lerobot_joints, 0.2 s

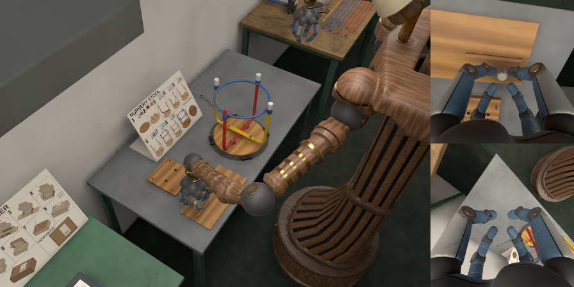R joints 83 88 -84 119 91 -96 -52, 539 -473 389, 0 0 -100, 4 100 0, 40, tips 0 -30 179, 30 0 179, 0 30 179, -30 0 179. L joints 78 78 -118 97 74 -65 -13, 557 532 61, -1 0 -100, -78 63 0, 40, tips 0 29 178, 30 0 179, 0 -30 178, -30 0 179. Torso joints 383. Base. Camera -38 1306 1579, 35 -55 -75, -84 -54 1
{"right_j1.pos": 82.6, "right_j2.pos": 87.6, "right_j3.pos": -84.0, "right_j4.pos": 118.6, "right_j5.pos": 90.6, "right_j6.pos": -96.4, "right_j7.pos": -52.1, "right_grip.pos": 20, "right_thumb_x.pos": 0.0, "right_thumb_y.pos": -30.1, "right_thumb_z.pos": 178.6, "right_index_x.pos": 29.9, "right_index_y.pos": 0.5, "right_index_z.pos": 178.8, "right_middle_x.pos": 0.0, "right_middle_y.pos": 29.6, "right_middle_z.pos": 178.6, "right_ring_x.pos": -29.8, "right_ring_y.pos": -0.1, "right_ring_z.pos": 179.0, "left_j1.pos": 78.1, "left_j2.pos": 78.2, "left_j3.pos": -117.5, "left_j4.pos": 97.2, "left_j5.pos": 73.6, "left_j6.pos": -65.0, "left_j7.pos": -13.0, "left_grip.pos": 20, "left_thumb_x.pos": 0.0, "left_thumb_y.pos": 29.5, "left_thumb_z.pos": 178.5, "left_index_x.pos": 29.6, "left_index_y.pos": 0.1, "left_index_z.pos": 179.0, "left_middle_x.pos": 0.2, "left_middle_y.pos": -29.8, "left_middle_z.pos": 178.3, "left_ring_x.pos": -30.1, "left_ring_y.pos": 0.3, "left_ring_z.pos": 179.0, "t1.pos": 383.1, "forward.pos": 0.0, "left.pos": 0.0, "turn_left.pos": 0.0}

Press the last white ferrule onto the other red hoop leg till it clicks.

{"right_j1.pos": 82.6, "right_j2.pos": 87.6, "right_j3.pos": -84.0, "right_j4.pos": 118.6, "right_j5.pos": 90.6, "right_j6.pos": -96.4, "right_j7.pos": -52.1, "right_grip.pos": 21, "right_thumb_x.pos": 0.0, "right_thumb_y.pos": -30.2, "right_thumb_z.pos": 178.7, "right_index_x.pos": 30.2, "right_index_y.pos": 0.5, "right_index_z.pos": 179.0, "right_middle_x.pos": 0.0, "right_middle_y.pos": 29.7, "right_middle_z.pos": 179.0, "right_ring_x.pos": -30.1, "right_ring_y.pos": -0.1, "right_ring_z.pos": 179.2, "left_j1.pos": 77.7, "left_j2.pos": 76.6, "left_j3.pos": -118.3, "left_j4.pos": 95.6, "left_j5.pos": 72.3, "left_j6.pos": -64.1, "left_j7.pos": -13.3, "left_grip.pos": 21, "left_thumb_x.pos": 0.0, "left_thumb_y.pos": 30.0, "left_thumb_z.pos": 178.5, "left_index_x.pos": 29.5, "left_index_y.pos": 0.1, "left_index_z.pos": 179.0, "left_middle_x.pos": 0.2, "left_middle_y.pos": -30.7, "left_middle_z.pos": 178.5, "left_ring_x.pos": -30.2, "left_ring_y.pos": 0.3, "left_ring_z.pos": 178.1, "t1.pos": 383.2, "forward.pos": 0.0, "left.pos": -0.1, "turn_left.pos": 0.0}
